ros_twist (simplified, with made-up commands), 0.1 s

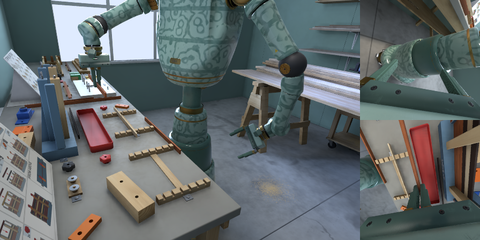R 413 -194 1017, -1 0 -100, 94 -35 -1, 5. L -7 276 738, 30 -72 -62, -45 -68 58, 110. Base. Camera 898 647 1258, -72 -58 -39, -64 77 4

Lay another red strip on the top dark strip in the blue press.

right_twist: {linear: {x: 0.153, y: -0.057, z: 0.158}, angular: {x: 0.00, y: 0.00, z: 0.00}}
right_gripper: {position: 0.000}
left_twist: {linear: {x: 0.000, y: 0.000, z: 0.000}, angular: {x: 0.00, y: 0.00, z: 0.00}}
left_gripper: {position: 0.110}
cmd_vel: {linear: {x: 0.000, y: 0.000}, angular: {z: 0.00}}
